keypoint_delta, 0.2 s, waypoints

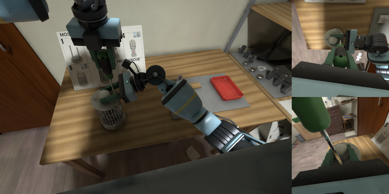R -159 393 314, -93 30 -18, -19 1 98, 40. L -118 250 318, -1 100 2, 100 1 -3, 33. Base. Head -12 52. Camera 1339, 0 79 61, 100 0 0

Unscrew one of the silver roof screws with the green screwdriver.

R500500500492500538507499461 L502502501465499509534501488 B500500500
